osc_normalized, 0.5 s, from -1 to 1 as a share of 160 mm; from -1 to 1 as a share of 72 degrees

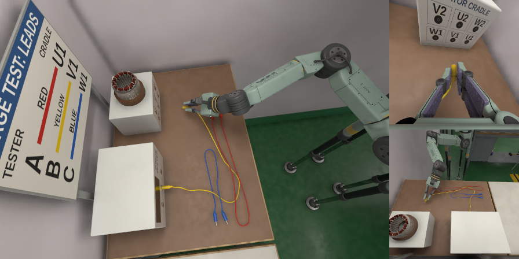R 798 -469 925, 55 -57 -61, -45 -82 35, 12. Base. Camera 909 -29 1660, -11 -41 -91, -93 37 -5

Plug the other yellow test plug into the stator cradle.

[0.389, -0.306, -0.103, 0.003, -0.010, 0.167, 0.99, 0.000, 0.000, 0.000]
